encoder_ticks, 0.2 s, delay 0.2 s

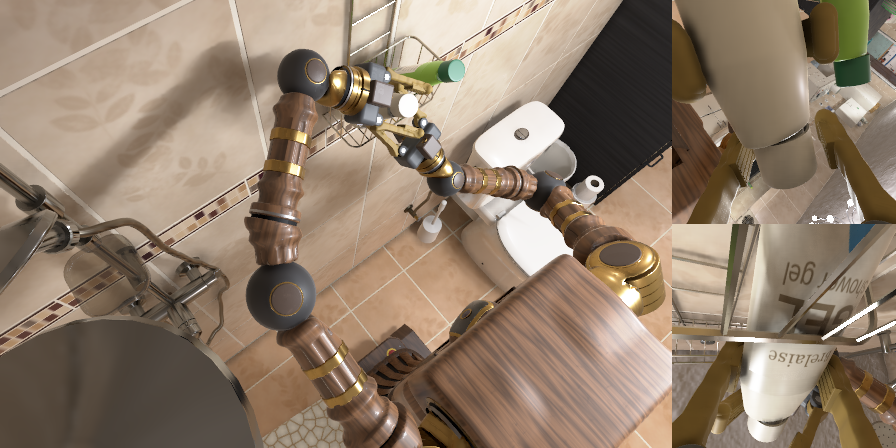R joints 45 32 134 122 -66 34 84, 515 -84 1554, 62 34 71, -25 94 -23, 60. L joints 116 7 91 53 -18 -83 82, 458 -97 1594, -41 -75 -52, 58 -65 48, 54. Torso joints 695. Camera 179 296 2215, 29 -25 -92, -61 -79 2
2559,2408,3569,3434,1299,2433,3008,60,3373,2133,3082,2651,1845,1101,2975,54,695

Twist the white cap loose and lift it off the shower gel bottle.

2558,2408,3569,3434,1297,2433,3009,50,3332,2093,3107,2571,1882,1032,2914,4,695
